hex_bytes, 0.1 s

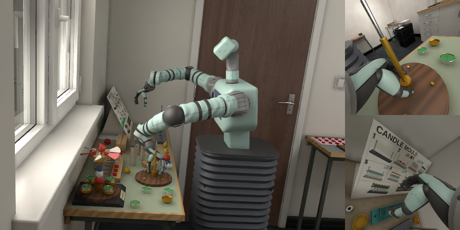R -154 466 2169, 0 100 0, -75 0 66, 60, tips 13 3 105, 20 76 105, 5 76 105. L -24 654 1561, -10 90 -41, -97 0 24, 38, tips 13 -14 105, 20 -64 105, 5 -64 106. Base. Camera 689, 2 23 97, 100 -9 0

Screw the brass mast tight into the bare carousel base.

8008008008008008004028008008008008008008008008007FE7FC7FD8927F06DBA6C8007DA80080082680080081A800800800800
